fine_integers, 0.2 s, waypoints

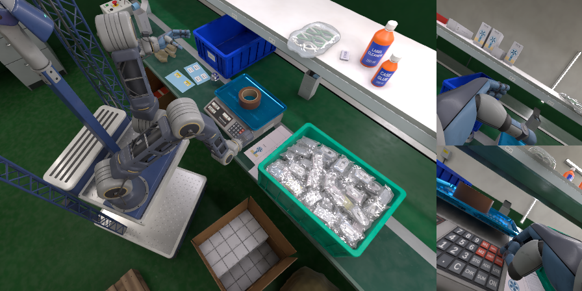R 564 334 81, 1 62 -79, 58 64 51, 0, tips 18 37 68, 15 40 104, 5 36 62, -8 34 56. L 204 500 410, 99 11 -11, 10 -99 -6, 81, tips 13 10 103, 18 -89 104, 3 -89 105, -11 -90 102. Camera 706 -288 1036, -23 46 -86, 93 37 -5
56391,33389,8071,-8642,-26672,-9240,0,1812,3669,6790,1485,3966,10436,480,3624,6246,-829,3376,5589,20360,49970,40993,-22577,-582,-20150,8060,1259,1026,10332,1775,-8897,10428,337,-8946,10526,-1057,-9014,10208

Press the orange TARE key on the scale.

56380,33463,7676,-8643,-26673,-9237,0,1831,3704,6842,1479,3958,10502,478,3624,6236,-823,3393,5608,20365,49967,40992,-22559,-576,-20162,8060,1259,1026,10332,1775,-8897,10428,336,-8946,10526,-1057,-9014,10208
